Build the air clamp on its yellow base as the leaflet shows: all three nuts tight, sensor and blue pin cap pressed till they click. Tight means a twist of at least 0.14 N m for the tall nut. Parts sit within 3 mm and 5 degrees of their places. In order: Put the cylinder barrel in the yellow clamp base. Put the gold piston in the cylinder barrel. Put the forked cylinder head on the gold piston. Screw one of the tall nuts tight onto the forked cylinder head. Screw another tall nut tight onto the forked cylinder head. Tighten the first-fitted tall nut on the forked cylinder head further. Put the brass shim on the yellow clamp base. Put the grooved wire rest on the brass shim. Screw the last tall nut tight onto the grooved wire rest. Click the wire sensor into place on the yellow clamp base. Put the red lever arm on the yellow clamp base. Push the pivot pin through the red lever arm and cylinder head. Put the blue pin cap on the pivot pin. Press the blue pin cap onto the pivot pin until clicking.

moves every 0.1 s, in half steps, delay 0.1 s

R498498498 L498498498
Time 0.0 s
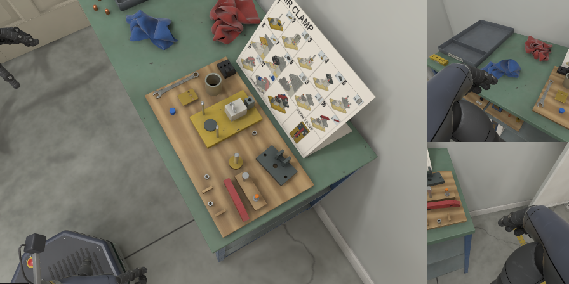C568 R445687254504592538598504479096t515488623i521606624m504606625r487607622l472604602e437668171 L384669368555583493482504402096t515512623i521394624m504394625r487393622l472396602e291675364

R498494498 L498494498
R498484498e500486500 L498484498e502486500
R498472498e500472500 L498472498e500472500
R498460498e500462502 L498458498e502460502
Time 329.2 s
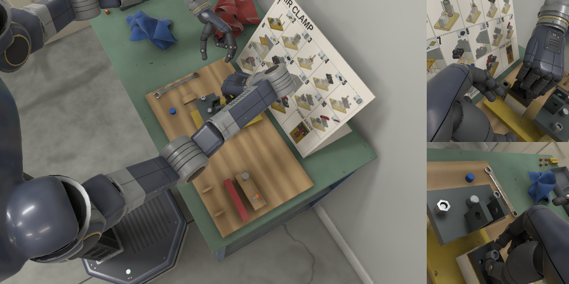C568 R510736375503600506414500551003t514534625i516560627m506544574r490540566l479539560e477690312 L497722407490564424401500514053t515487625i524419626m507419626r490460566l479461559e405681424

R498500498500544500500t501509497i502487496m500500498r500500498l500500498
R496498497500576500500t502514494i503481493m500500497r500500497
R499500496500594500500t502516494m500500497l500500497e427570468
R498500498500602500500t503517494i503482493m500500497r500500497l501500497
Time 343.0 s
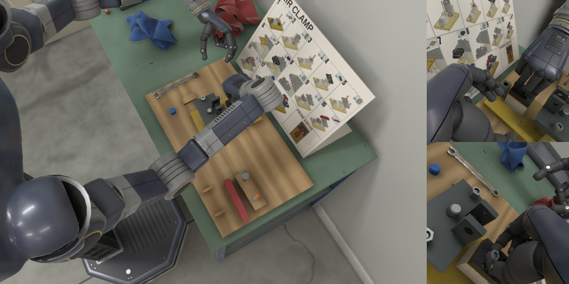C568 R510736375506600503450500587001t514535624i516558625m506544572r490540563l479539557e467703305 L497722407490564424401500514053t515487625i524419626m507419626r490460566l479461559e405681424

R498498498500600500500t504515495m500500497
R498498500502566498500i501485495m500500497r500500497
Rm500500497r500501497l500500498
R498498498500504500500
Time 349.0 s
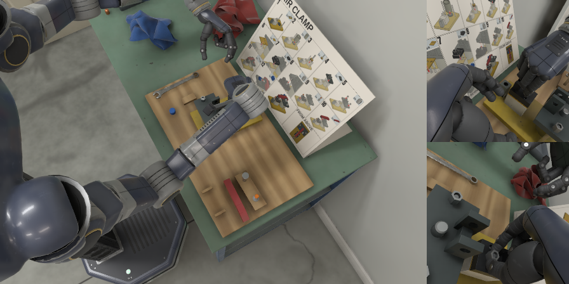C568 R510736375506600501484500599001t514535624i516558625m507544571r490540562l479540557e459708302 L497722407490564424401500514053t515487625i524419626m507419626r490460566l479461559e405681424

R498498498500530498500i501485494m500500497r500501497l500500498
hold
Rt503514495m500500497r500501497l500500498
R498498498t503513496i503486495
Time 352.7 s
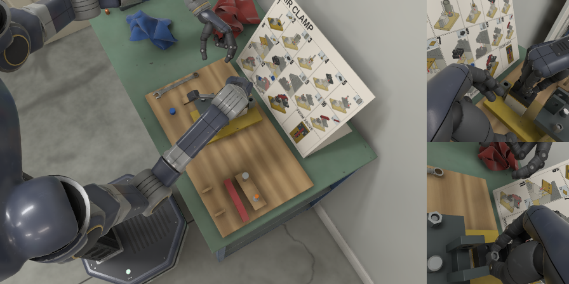C568 R510736375507600499517499599003t514534625i516559627m506544567r491540560l479540554e453711299 L497722407490564424401500514053t515487625i524419626m507419626r490460566l479461559e405681424

Rt500495499i499506499m500500501r500500501l500499501
Rt501496500m500500502r500500502l500499502
Rt501498501i499503500m500500502r500500504l500499504
Rm500500502r500500504
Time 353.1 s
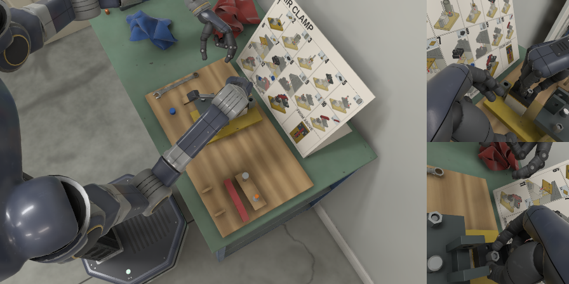C568 R510736375507600499517500599010t514529624i516564625m506544569r491540561l479539555e453711299 L497722407490564424401500514053t515487625i524419626m507419626r490460566l479461559e405681424

Rt500501500m500500502r499500503
Rm500500502r499500502l500500502
Rm500500502
R499500496500488500500m500500502r500500501
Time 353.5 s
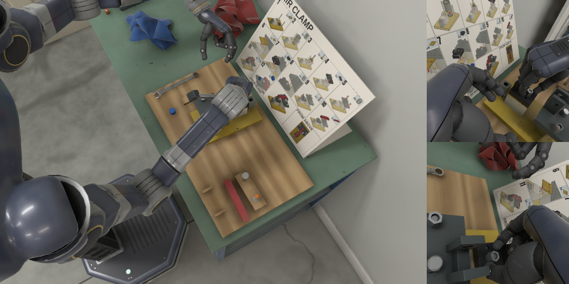C568 R510736375507600499517500599010t515530624i515565626m506544571r490540565l478539559e453711299 L497722407490564424401500514053t515487625i524419626m507419626r490460566l479461559e405681424

R499500496500458500500m500500502
R501498496500432500500m500500502
R503498496500422500500
R501498496500418500500
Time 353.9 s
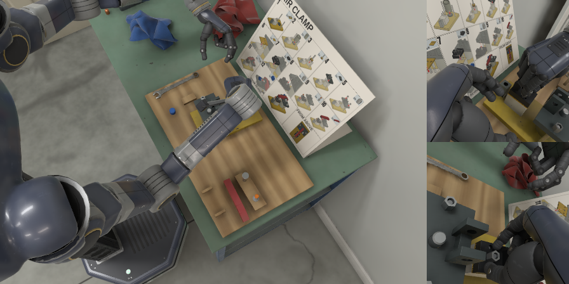C568 R510736375507600501480500598010t515530624i515565626m506544574r490540566l478539559e459709300 L497722407490564424401500514053t515487625i524419626m507419626r490460566l479461559e405681424

R501498496502416500500
R501498496502416500500
R501498496500422500500
R501498496500438500500
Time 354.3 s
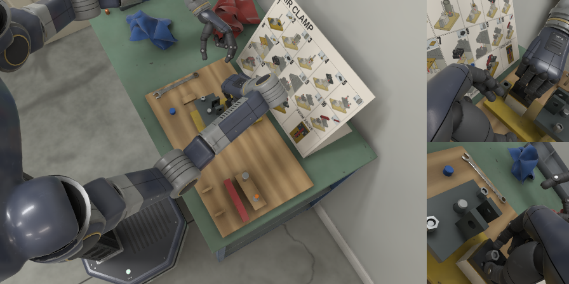C568 R510736375505600505426500567010t515530624i515565626m506544574r490540566l478539559e472698307 L497722407490564424401500514053t515487625i524419626m507419626r490460566l479461559e405681424

R499498496500468500500
hold
hold
Rt500502500i500497500
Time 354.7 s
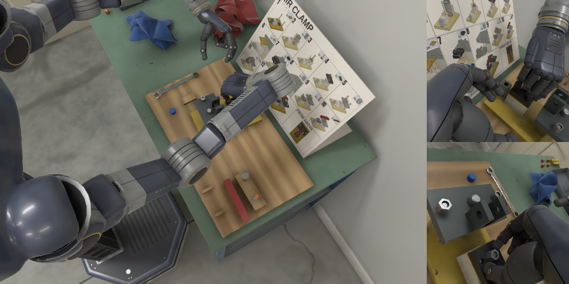C568 R510736375503600506413500550010t515530624i515565626m506544574r490540566l478539559e478690310 L497722407490564424401500514053t515487625i524419626m507419626r490460566l479461559e405681424

Rt500504500i500494500
R496500497t500504500
R496500497502502500500t500504500i501494500
R499498496502510500500t500504500i500499500
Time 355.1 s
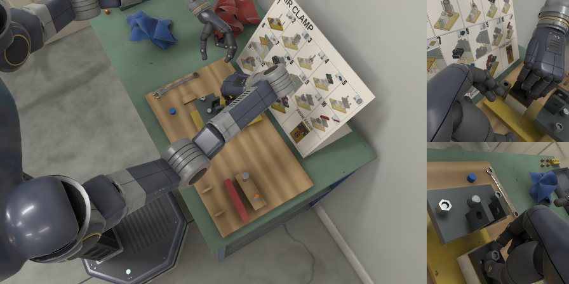C568 R510736375503600506413500550004t515533624i515560626m506544574r490540566l478539559e478690310 L497722407490564424401500514053t515487625i524419626m507419626r490460566l479461559e405681424

R499498496500520500500t500502499i500497499
R499500496500526500500t501507498i501491497m500500499r500500499l501500499
R498500498500524500500t502512495i503484494m500500497r500500497l501501497
R498498498500514500500t502514495i503483494
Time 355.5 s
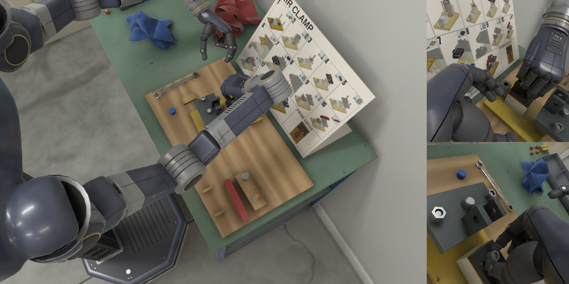C568 R510736375504600506422499563002t514534624i516558626m506544574r490540565l479539559e476694308 L497722407490564424401500514053t515487625i524419626m507419626r490460566l479461559e405681424

Rt503515495m500500497r500500497
R501498496m500500497r500500497l501500498
Rm500500497l500500498
Rm500500497r500500497l500500498
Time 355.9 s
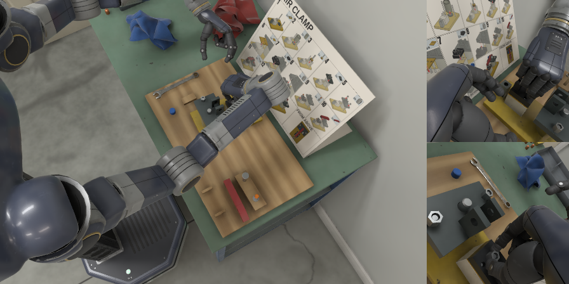C568 R510736375504600506425499566001t514535624i516557626m506544570r490540562l479540556e474696307 L497722407490564424401500514053t515487625i524419626m507419626r490460566l479461559e405681424

Rm500500497r500500497l500500498
R501498496500508500500t504523491i504476489m500500497l500501498
R501498496500522500500t506533484i507467481m500500497r500501498l500501498e482516498
R499498496500522500500i507466481m500500497r500501498l500501498
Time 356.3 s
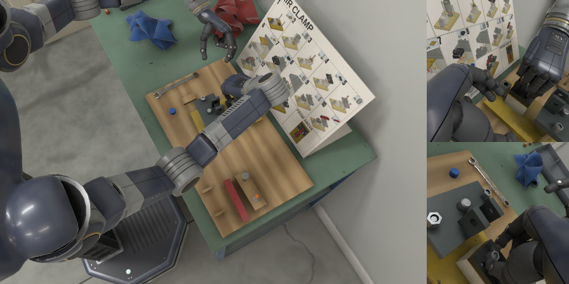C568 R510736375504600505428499569000t514536624i517558626m506544566r490540559l478540553e474696307 L497722407490564424401500514053t515487625i524419626m507419626r490460566l479461559e405681424

R499498496500512500500t506533483i506465480
Ri507466481m500501498r500501498l500501499
hold
hold
R498498498500512498500r499502499
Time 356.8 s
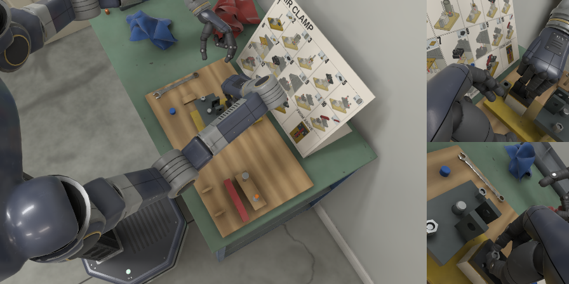C568 R510736375504600505434499575000t514536623i516557625m506545563r490542556l478542551e471699307 L497722407490564424401500514053t515487625i524419626m507419626r490460566l479461559e405681424

R498498498500524498500
R498498498500518500500
R500498498
R500498498500502500500
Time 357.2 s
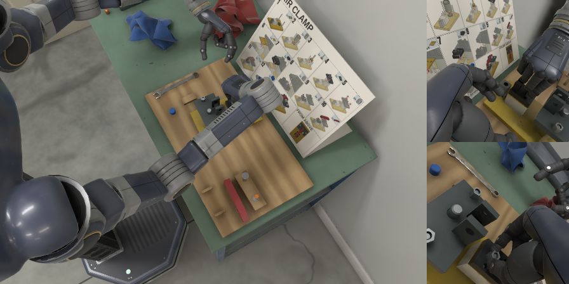C568 R510736375505600504443499582000t513536623i516557625m506545563r489543556l478542551e469701305 L497722407490564424401500514053t515487625i524419626m507419626r490460566l479461559e405681424

hold
hold
R498498498500512500500t508533484
R498498498500526500500
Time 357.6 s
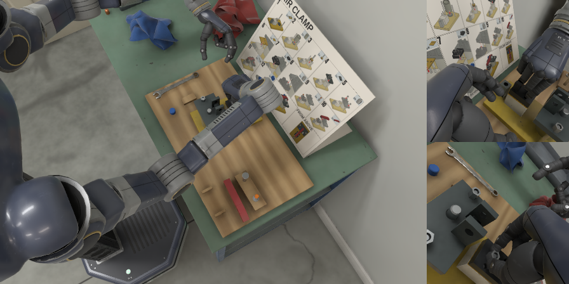C568 R510736375505600504444499583000t514536624i516557625m506545563r489543556l478542551e469701305 L497722407490564424401500514053t515487625i524419626m507419626r490460566l479461559e405681424

R498498498500530498500
R499498496500528498500
R501498496500516500500
hold
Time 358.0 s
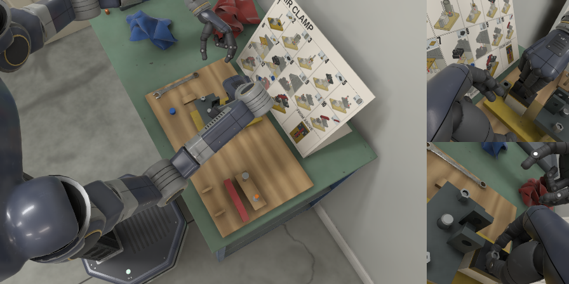C568 R510736375506600503463500593000t515536624i516557625m506545563r489543556l478542551e464705303 L497722407490564424401500514053t515487625i524419626m507419626r490460566l479461559e405681424

hold
R498498498500514500500
R498498498500528500500
R499498496500530500500
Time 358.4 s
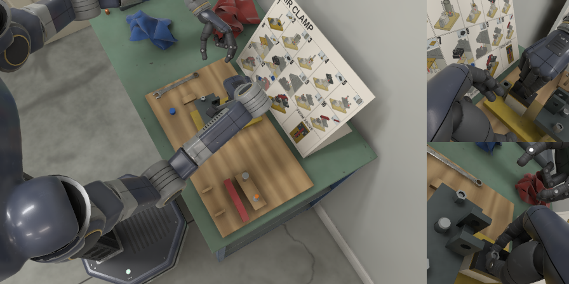C568 R510736375506600502470500595000t515536624i516557625m506545563r489543556l478542551e463706303 L497722407490564424401500514053t515487625i524419626m507419626r490460566l479461559e405681424

R500498498500528498500
R500498498500518498500
hold
hold
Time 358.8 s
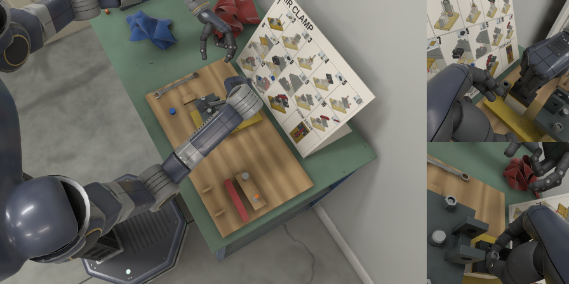C568 R510736375507600501486500599000t515536624i516557625m506545563r489543556l478542551e459709301 L497722407490564424401500514053t515487625i524419626m507419626r490460566l479461559e405681424

R501498496500514500500
R499496496500526500500
R499496496500518500500
hold
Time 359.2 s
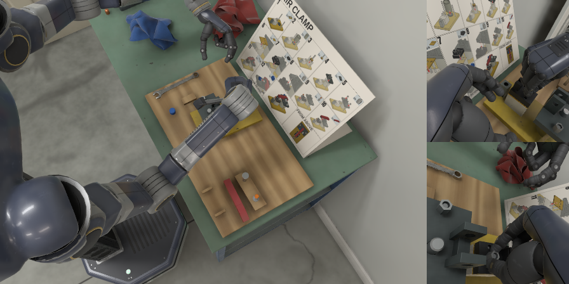C568 R510736375507600501497500600000t514536624i516557625m506545563r489543556l478542551e457710300 L497722407490564424401500514053t515487625i524419626m507419626r490460566l479461559e405681424

Rt509534483
hold
R501498496500504500500
R499498496500514500500
